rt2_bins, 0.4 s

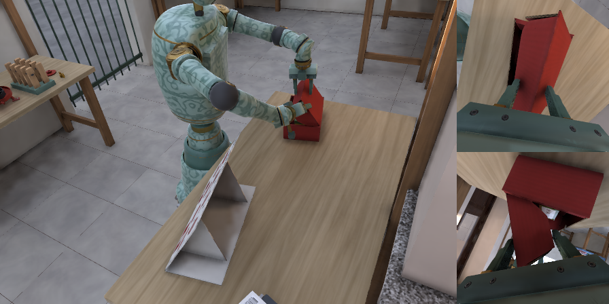R 504 -108 147, 29 86 -41, -83 2 -55, 76. L 505 -7 179, 4 0 -100, 100 -1 4, 52. Base. Camera 614 -1345 978, -26 72 -64, 96 26 -10

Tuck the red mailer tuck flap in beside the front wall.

0 126 121 132 129 127 129 24 128 128 128 128 128 128 135 128 128 128
